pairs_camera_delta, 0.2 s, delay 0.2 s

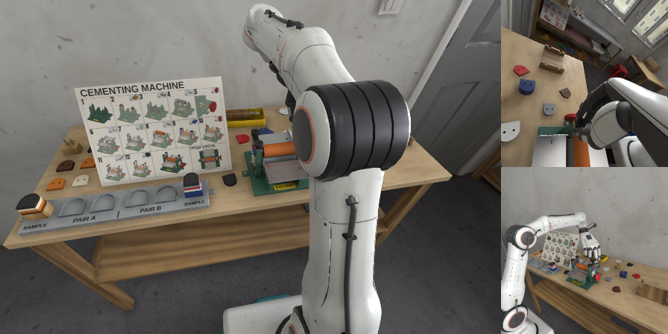R 161 -131 723, -1 70 72, 95 22 -21, 17, tips 16 47 177, 34 85 178, 9 84 177, -14 61 79, -31 59 72. Base. Head -10 46. Camera 588, 0 -70 -72

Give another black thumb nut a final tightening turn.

position x=+1 y=-5 z=-4 rotation rx=-0.1 ry=-0.6 rz=-0.7 grip=+14 thumb thumb_x=+3 thumb_y=-9 thumb_z=+0 index index_x=+0 index_y=+8 index_z=+0 middle middle_x=+0 middle_y=+9 middle_z=+0 ring ring_x=+0 ring_y=-2 ring_z=+4 little little_x=+0 little_y=-2 little_z=+2 | base forward=+0 left=+0 turn_left=+0.0 | head pan=+0.1 tilt=+0.0
